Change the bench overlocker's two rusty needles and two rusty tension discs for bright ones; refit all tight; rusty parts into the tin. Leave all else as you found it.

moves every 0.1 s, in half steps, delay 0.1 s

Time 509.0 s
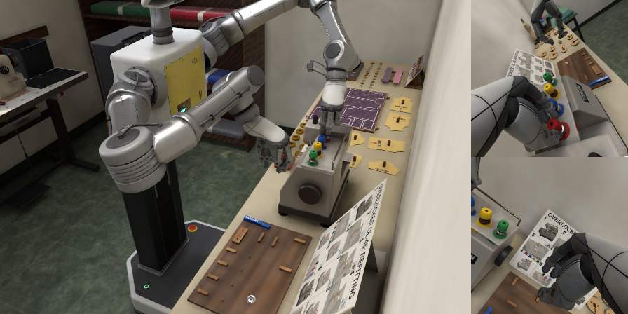C533 R519650468500600500590500457024t515531634i526571636m506571635r489543571e446601408 L565655523500600500523500597015t516467634i526436635m507435635r489457571e559569624

Lt502480494i498510497m500510497r500500497
Lt501481494r500500497
L498498501502528499500t501481494m500509496r500500497
L498500501502572499500t501481494r500500497
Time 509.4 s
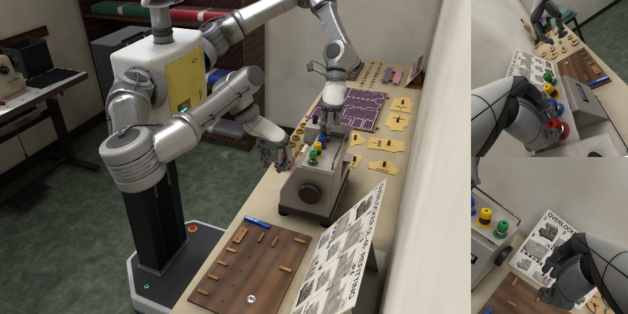C533 R519650468500600500590500457024t515531634i526571636m506571635r489543571e446601408 L565655523500600500526500597014t516466634i526436635m507436636r489457567e560571624

L499500502500600500500t501479493i498510496m499510495r500499497
L499500502500606500500t502476492i498511496m499511495r500499497e526548422
L498498501500608500500t502474490i497513494m499513494r500499497
L498498501502608499500t502473490i497514494
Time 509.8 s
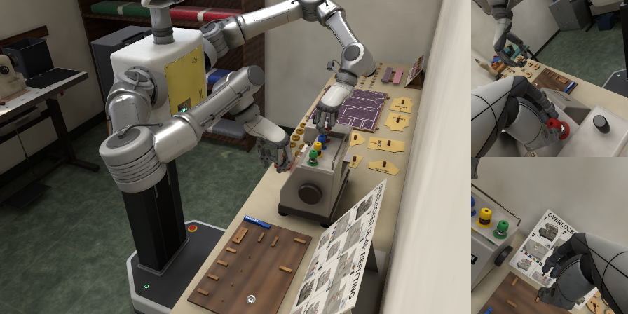C533 R519650468500600500590500457024t515531634i526571636m506571635r489543571e446601408 L566655524500600499583500555014t516466634i526436635m506436635r489456563e566581611

L498498501502608499500t502473490r500499498
L496498501502608499500t502474490
L496498501502608499500t502474490r500498499e487500398
L496498501501610498500t502473490
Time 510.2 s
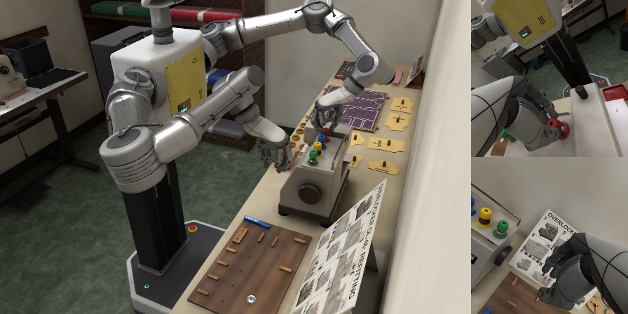C533 R519650468500600500590500457024t515531634i526571636m506571635r489543571e446601408 L566655524499600499597500477013t516466634i525436635m506437635r489455561e565584590

L496498501501610498500t501473490i498514495
L496498501503608497500t501473490
L498498501501608498500t501473489e469456438
L496498501501608498500t501473490
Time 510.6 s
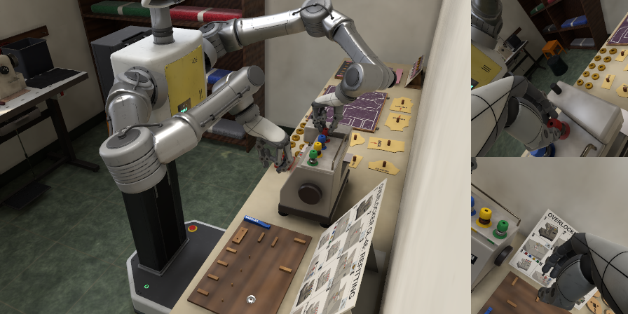C533 R519650468500600500590500457024t515531634i526571636m506571635r489543571e446601408 L566655523499600499551500414013t516466634i526436635m506437635r489453560e560578577

L496496501501610498500t501474490e472450472
L497496503499608498500t501474490
L497496503499608498500t501474490
L499496502499608498500t500474490
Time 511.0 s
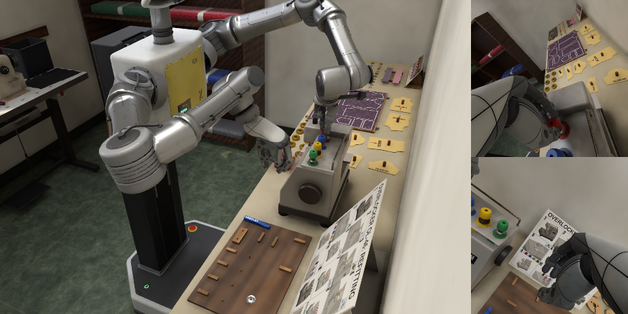C533 R519650468500600500590500457024t515531634i526571636m506571635r489543571e446601408 L565655523499600500472500404013t516465634i526436635m506437635r489453560e556568576

L497498503499610498500t500474490e493460535
L497498503499610498500t500474490e502472553
L499496502498610499500t500475490
L499496502498610501500t500475490
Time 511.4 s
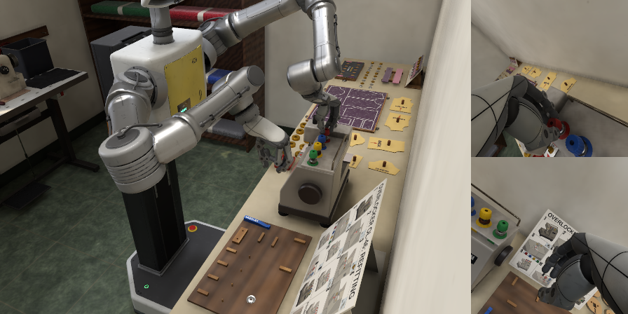C533 R519650468500600500590500457024t515531634i526571636m506571635r489543571e446601408 L565655523500600501411500454012t516465634i526436635m506437635r489453560e556562587

L499496502498610501500t500475491
L499498502498610501500t500475491
L499498502498610501500t499475491e507512608
L496498501498610501500t499475490
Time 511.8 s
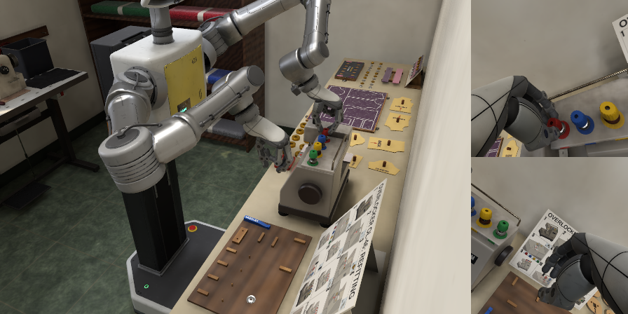C533 R519650468500600500590500457024t515531634i526571636m506571635r489543571e446601408 L565655524500600501405499533012t516464634i526436635m505438635r489453560e558562609

L496498501496602501500t499475490i497515494
L496498501497590503500t499476490
L496498499498580501500t499476491
L493496498496554501500t499475491i496519493e506530531
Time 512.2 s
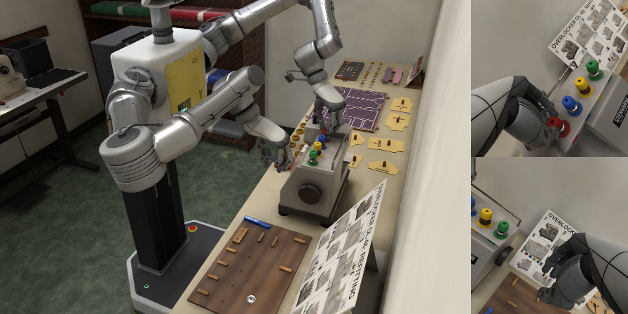C533 R519650468500600500590500457024t515531634i526571636m506571635r489543571e446601408 L566655524500600502449499586010t516463633i526434636m506440634r489453560e559568625

L491496496496524501500t498476491i497520493m501507497
Lt498475490i497521492m501505497
Lt498475490
Lt498477492i497519493m500504498
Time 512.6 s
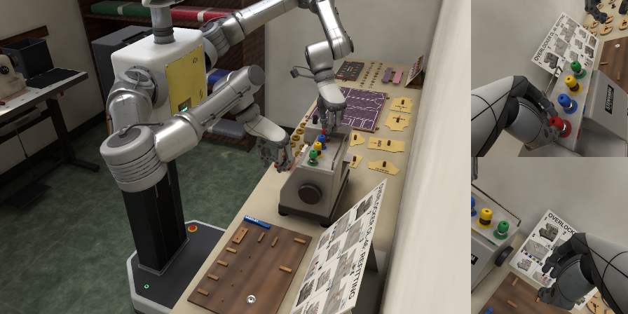C533 R519650468500600500590500457024t515531634i526571636m506571635r489543571e446601408 L567655524500600500464500593009t516464633i526434636m507443633r489453560e559570627

Lt499490497i499508497m500502499
Lt500500499i500499500m499500500
Lt500501500m500499500
Li500499500m500499500
Lt500501500i500499500m501498500
Lt500501500i500498500m501497500
L489496497t499505500i499495500m501491500r500501502
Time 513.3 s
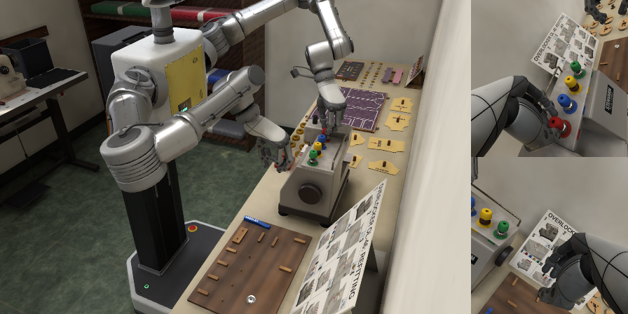C533 R519650468500600500590500457024t515531634i526571636m506571635r489543571e446601408 L567655524500600500465500594014t516466634i526431636m506442633r489453560e559570627

Lt499505500m501485501r500502505
Lt499503501i499498500m501482502r500503507
Lm501485502r500502507
Li500501499m500497501r500501506
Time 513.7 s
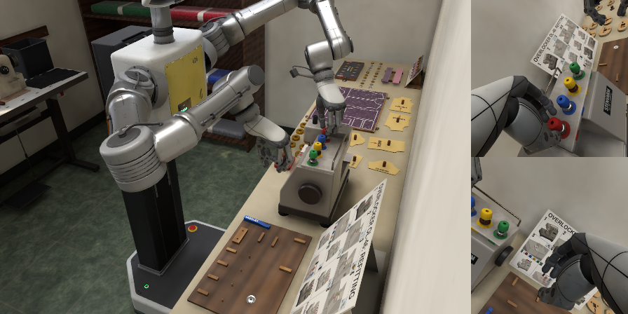C533 R519650468500600500590500457024t515531634i526571636m506571635r489543571e445601408 L565655523500600500465500594028t515471634i525427636m507426635r489456566e559570627

Lm500503501
Lm500505500
Lr500500501
hold
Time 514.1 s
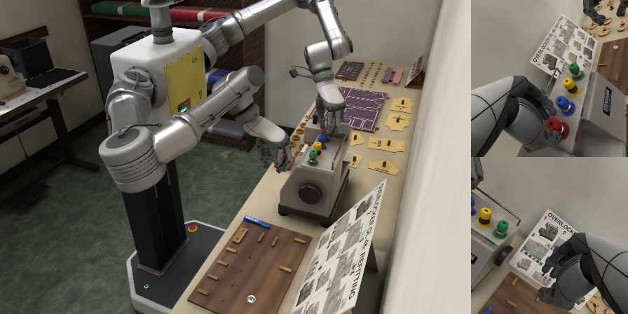C533 R519650468500600500590500457024t515531634i526571636m506571635r489543571e446601408 L565655523500600500465500594027t515471635i525428635m507427635r489457571e559570627

L496486501
L498472501
L499462502
L499460502
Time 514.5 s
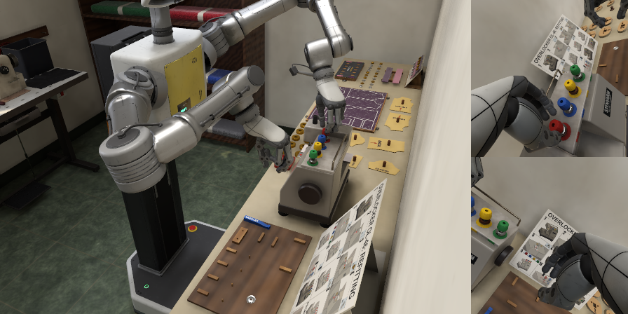C533 R519650468500600500590500457024t515531634i526571636m506571635r489543571e446601408 L565651523500600500465500594027t515471635i525428635m507428635r489457571e558568628

L498470501
hold
hold
hold
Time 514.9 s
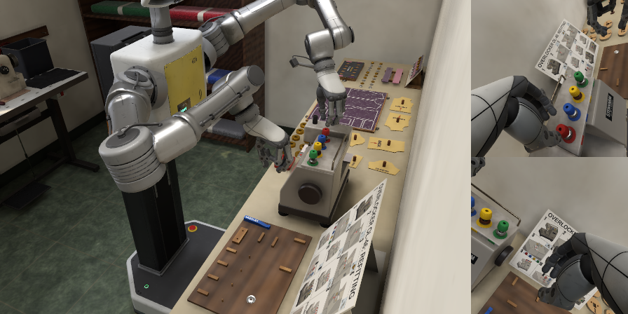C533 R519650468500600500590500457024t515531634i526571636m506571635r489543571e446601408 L565647523500600500465500594027t515471635i525428635m507428635r489457571e558568629

hold
L497498503
R495498497t500499500i500501500 L495498495500498500500
R486498479 L484500471500488500500
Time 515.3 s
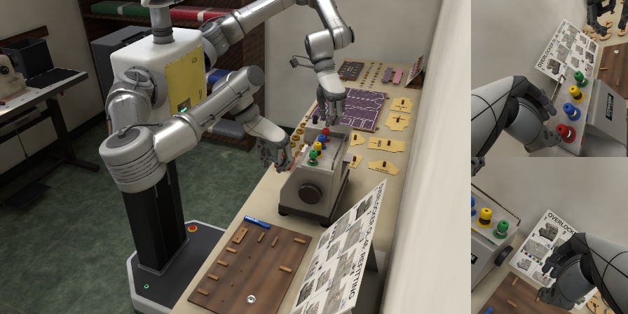C533 R519650468500600500590500457025t515531634i526571636m506571635r489543571e445601408 L565647523500600500464500593027t515471635i525428635m507428635r489457571e558567629

R479498460 L471502448500480500500e499466421
R473500447 L463500431500476500500
R471498446 L462500428499474498500
R474498449 L466500435501474498500
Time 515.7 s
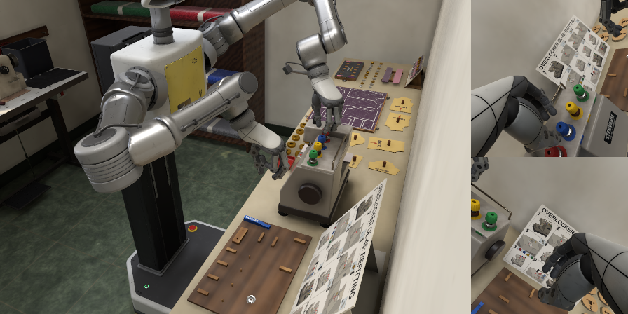C533 R514650458500600500590500457026t515530634i526572636m506571635r489543571e431599405 L559647510499600500449500586027t515471635i525428635m507428635r489457571e557560610

R475498453 L473500447499478498500
R476498457 L484500473
R480496464 L495498495500496500500
R489496482
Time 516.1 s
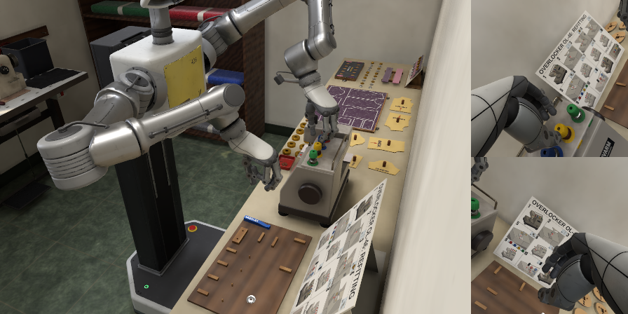C533 R509650447500600500590500457026t515530634i526572636m506571635r489543571e417595406 L555648502500600500440500580027t515471635i525428635m507428635r489457571e556558599

R497498497
hold
hold
hold
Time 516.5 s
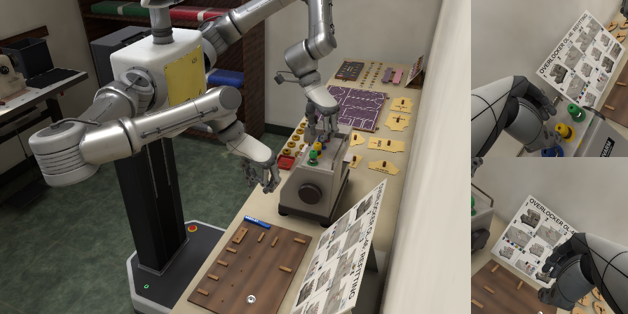C533 R509650447500600500590500457026t515530634i526572636m506571635r489543571e415595406 L555648502500600501440499580027t515471635i525428635m507428635r489457571e556558599

hold
R497496505
hold
hold
